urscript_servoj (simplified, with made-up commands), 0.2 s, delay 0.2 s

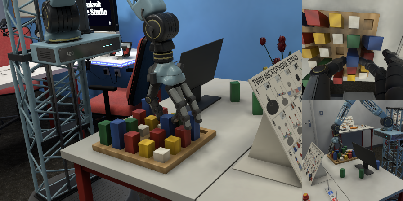R joints 18 43 13 104 -16 34 1, 714 -87 911, 1 0 -100, 100 7 1, 31, tips 0 -28 175, 30 95 177, 0 26 178, -30 94 176. Torso joints 569. Camera 1394 -863 1302, -66 68 -31, 73 67 -7
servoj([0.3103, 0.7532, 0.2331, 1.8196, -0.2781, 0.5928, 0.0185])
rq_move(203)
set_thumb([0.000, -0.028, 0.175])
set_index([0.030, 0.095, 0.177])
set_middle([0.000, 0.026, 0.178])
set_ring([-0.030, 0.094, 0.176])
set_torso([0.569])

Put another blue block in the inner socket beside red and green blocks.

servoj([0.3056, 0.7552, 0.2301, 1.8139, -0.2794, 0.6034, 0.0212])
rq_move(195)
set_thumb([0.000, -0.032, 0.175])
set_index([0.030, 0.096, 0.176])
set_middle([0.000, 0.030, 0.178])
set_ring([-0.030, 0.095, 0.176])
